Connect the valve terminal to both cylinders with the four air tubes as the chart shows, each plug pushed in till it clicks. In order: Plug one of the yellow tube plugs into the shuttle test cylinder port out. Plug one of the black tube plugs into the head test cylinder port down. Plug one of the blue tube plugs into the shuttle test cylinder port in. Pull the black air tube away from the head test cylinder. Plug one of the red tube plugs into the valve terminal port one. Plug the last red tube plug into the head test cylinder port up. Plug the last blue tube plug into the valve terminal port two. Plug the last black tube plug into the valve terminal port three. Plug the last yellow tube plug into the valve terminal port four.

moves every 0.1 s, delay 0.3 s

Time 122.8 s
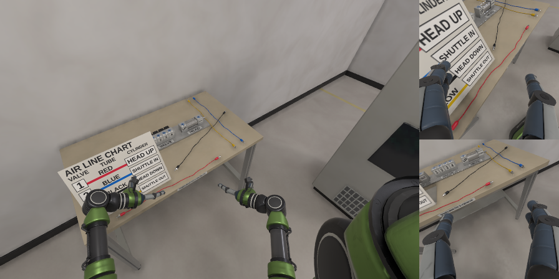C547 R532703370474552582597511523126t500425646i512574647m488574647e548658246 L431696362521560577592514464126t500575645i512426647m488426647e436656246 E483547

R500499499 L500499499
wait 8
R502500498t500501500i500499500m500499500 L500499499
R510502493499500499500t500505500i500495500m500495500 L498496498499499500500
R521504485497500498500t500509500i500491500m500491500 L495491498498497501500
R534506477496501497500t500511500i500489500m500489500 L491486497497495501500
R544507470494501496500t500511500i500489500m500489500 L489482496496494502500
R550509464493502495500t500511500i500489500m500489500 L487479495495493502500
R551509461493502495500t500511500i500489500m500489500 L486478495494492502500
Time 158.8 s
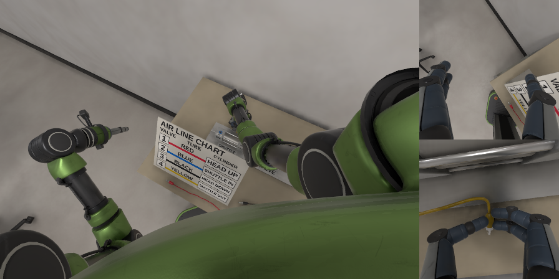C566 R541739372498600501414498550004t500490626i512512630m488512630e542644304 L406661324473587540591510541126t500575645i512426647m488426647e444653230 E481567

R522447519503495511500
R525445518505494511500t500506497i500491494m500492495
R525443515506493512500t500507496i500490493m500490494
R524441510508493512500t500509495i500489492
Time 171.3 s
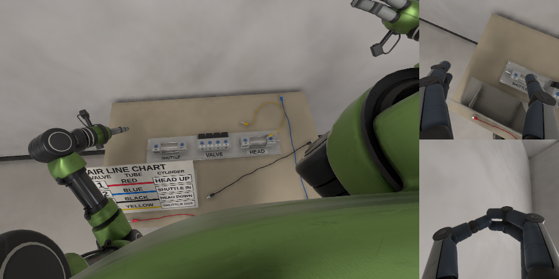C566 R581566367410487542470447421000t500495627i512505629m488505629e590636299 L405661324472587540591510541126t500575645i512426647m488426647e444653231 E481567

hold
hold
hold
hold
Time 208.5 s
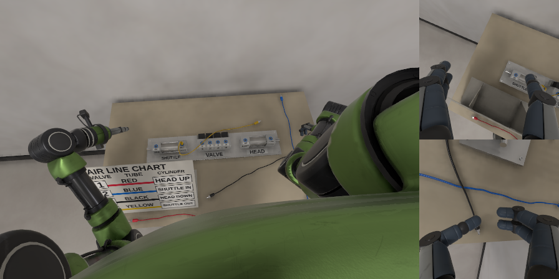C566 R626727351484596521463474589024t500479629i512520631m488520630e573646292 L405661325473587540591510541126t500575645i512426647m488426647e444653231 E481567

hold
R501502499
hold
hold
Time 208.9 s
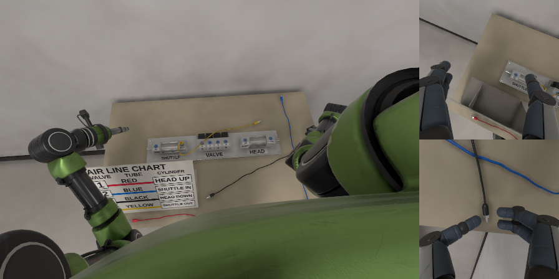C566 R633732350491598516456482588024t500479629i512520631m488520630e576643296 L405661325473587540591510541126t500575645i512426647m488426647e444653231 E481567

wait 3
R499499499
hold
hold
R498508499500501500500
R498516499
R498521499
R499520499
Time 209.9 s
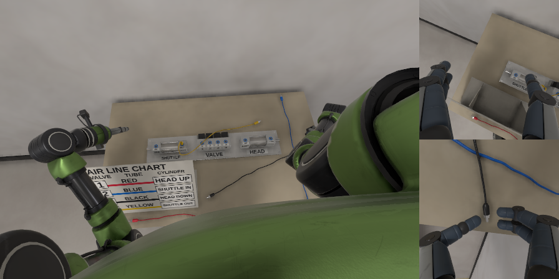C566 R633732350492599515455483588024t500479629i512520631m488520630e577643297 L405661325473587540591510541126t500575645i512426647m488426647e444653231 E481567

R499516499
R499510499t500503500i500496500m500497500
R499506498t500502499i500499499m500499499
R499504498t500503500i500497500m500497500
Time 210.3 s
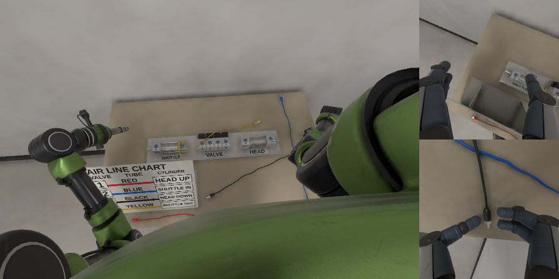C566 R633739350492599515456483588024t500479629i512520631m488520630e579641300 L405661325473587540591510541126t500575645i512426647m488426647e444653231 E481567

R499503499t500505500i500495500m500495500
Rt500504501
R499502499t500504501i500495500m500495500
Rt500504501i500495500m500495500
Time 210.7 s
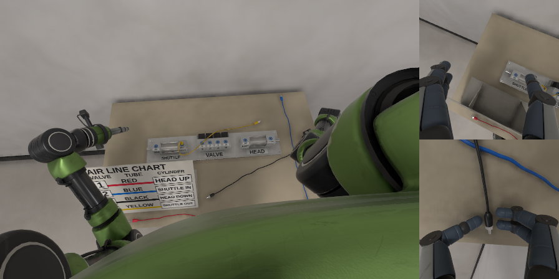C566 R633741350492599515456483588020t500481629i512518630m488518630e580640300 L405661325472587540591510541126t500575645i512426647m488426647e444653231 E481567

Rt500504501i500495500m500495500
Rt500499501i500499500m500499500
Rt500501499i500498499m500498499
Rt500504497i500496497m500496497
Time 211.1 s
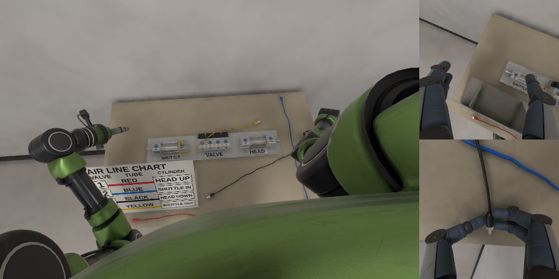C566 R633741350492599515456483588008t500488629i512512631m488513631e581640301 L405661325473587540591510541126t500575645i512426647m488426647e444653231 E481567

R499500499t500506496i500495497m500494497
R499497499m500495497
R499491499m500495498
R500484499t500504498i500496498m500496498
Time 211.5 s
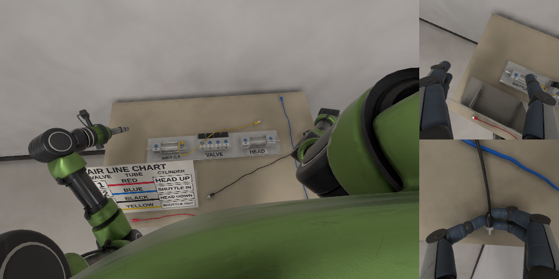C566 R633741350492599515456483588007t500488628i512512631m488513631e581640301 L405661325473587540591510541126t500575645i512426647m488426647e444653231 E481567

R499478498501501501500t500504499i500497499
R497478498504504505500
R494479498506508509500i500497498
R490481498508511513500
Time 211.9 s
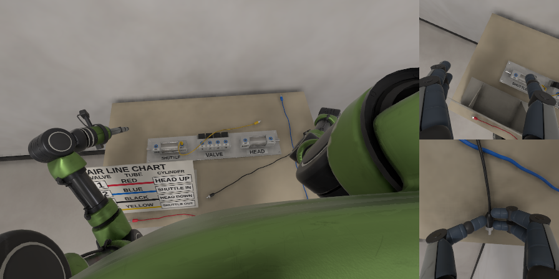C566 R633739350492599515456483588007t500488628i512511630m488512630e578642299 L405661324472587540591510541126t500575645i512426647m488426647e444653231 E481567

R487481498510513516500
R484481498511514517500
R482480497511514518500
R480480497511514518500i500496498
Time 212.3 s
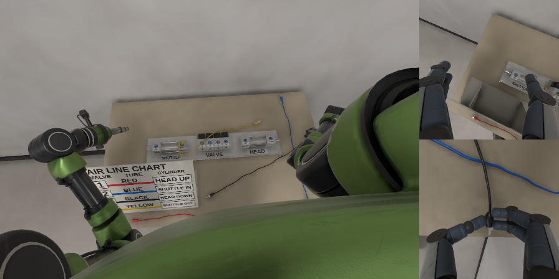C566 R631732350485596522465474590007t500488629i512512630m488512630e578643295 L405661325472587540591510541126t500575645i512426647m488426647e444653231 E481567

R479480497511514518500t500505497
R478481497511514518500i500495498m500495498
R478481497511514518500m500496498
R478482496511513518500t500505497i500495497m500495498
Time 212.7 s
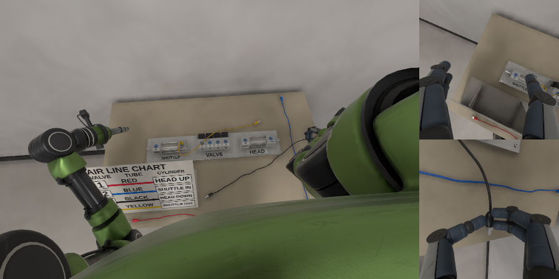C566 R625726350472589536486459590007t500488629i512512630m488512630e576645289 L405661325472587540591510541126t500575645i512426647m488426647e444653231 E481567

R477482496512513518500t500506497
R477482496512513518500i500495497
R476483496511514518500i500494497
R476484497511514518500
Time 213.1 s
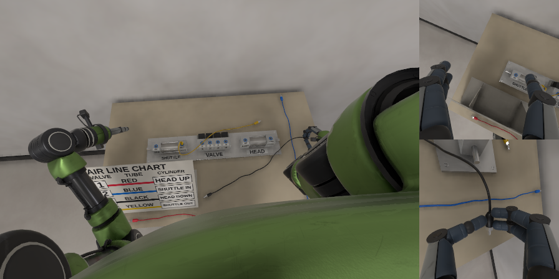C566 R619721350463579549505449586006t500488628i512512631m488512630e575647285 L405661325472587540591510541126t500575645i512426647m488426647e444653231 E481567

R476486497511514518500
R475489498511514518500t500504499i500496498m500496499
R475491499510514519500
R474494500510513519500t500504498
